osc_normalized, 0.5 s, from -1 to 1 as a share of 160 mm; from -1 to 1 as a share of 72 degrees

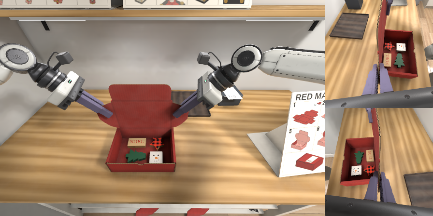R 495 -55 163, 8 60 -80, 97 -22 -6, 7. L 494 199 164, 10 -60 -80, -97 -24 6, 6. Base. Head 0 42. Camera 154 0 493, 74 0 -67, 0 -100 0

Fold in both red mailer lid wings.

[-0.063, 0.042, 0.008, -0.028, -0.006, -0.434, 0.87, -0.064, -0.041, 0.001, 0.030, -0.002, 0.437, 0.87, 0.000, 0.000, 0.000, 0.000, 0.000]
